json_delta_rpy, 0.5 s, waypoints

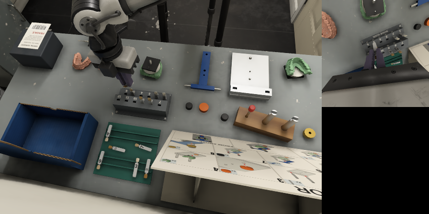R 691 -248 94, 8 10 -99, 33 94 12, 8. Base. Camera 1018 -112 609, -42 -7 -90, 2 100 -9

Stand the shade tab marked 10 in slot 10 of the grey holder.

{"arm": {"position": {"x": 16.0, "y": 19.9, "z": 11.3}, "rotation": {"roll": -8.7, "pitch": -20.9, "yaw": 3.9}, "grip": 0.00}}
